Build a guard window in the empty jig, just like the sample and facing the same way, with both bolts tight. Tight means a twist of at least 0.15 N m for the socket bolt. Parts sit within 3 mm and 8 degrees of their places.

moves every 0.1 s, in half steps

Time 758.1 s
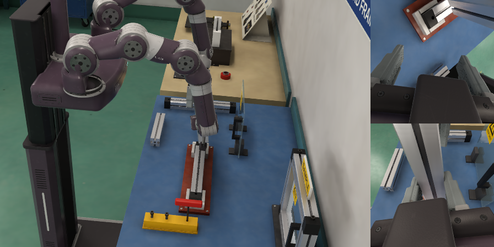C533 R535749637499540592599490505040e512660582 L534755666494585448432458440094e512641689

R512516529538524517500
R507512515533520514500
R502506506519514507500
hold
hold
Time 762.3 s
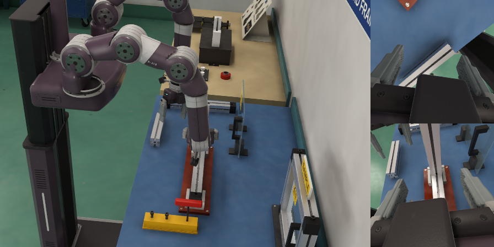C533 R532748609508547588600497492094e510654563 L508766660491599490415487450094e506640668

R472516384470496499500 L438514492533538498500
R471518386473496499500 L446512496531540500500
R468520388476498500500 L455510499530538501500
R466520390477498498500 L461510504531538500500
R463520389477498498500 L468510509531538500500
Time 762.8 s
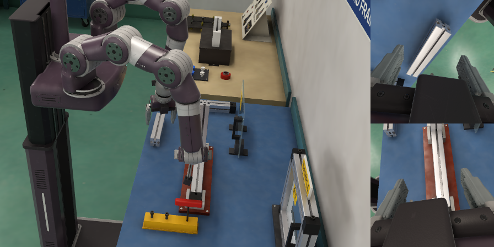C533 R524753579508565576600494495094e503648545 L496770659494597522402498481094e504644646

R462520391476500497500 L472508513531538500500e486532420
R459518390476500497500 L480508520533534498500
R457516395476502497500 L487508522533530498500
R460512408478504495500 L492508525530524498500
R469506427478504495500 L497508527526518499500
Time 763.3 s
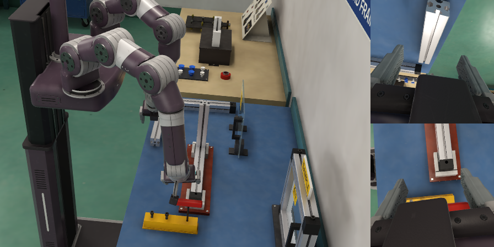C533 R515757552512578562599489494094e493646530 L492772664504587549400500508094e501654627

R481502459485502497500 L498504520516510500500
hold
L500500503
hold
hold
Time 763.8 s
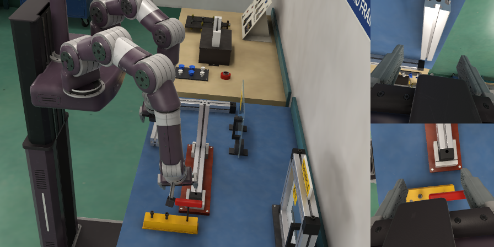C533 R513757549513580558599488494094e491644528 L492773666506585553401500511094e500657625

R497498500
hold
L498500504
hold
hold
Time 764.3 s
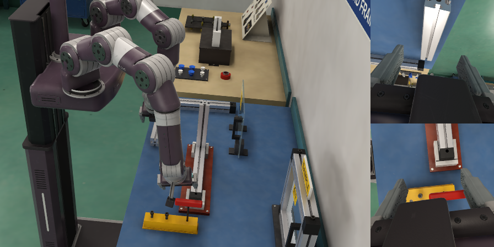C533 R513757548513580558599488494094e491644527 L492773666506585553401500511094e500657625

hold
L502514530500500500474
L508530559
L509542563499500498500
L507548552
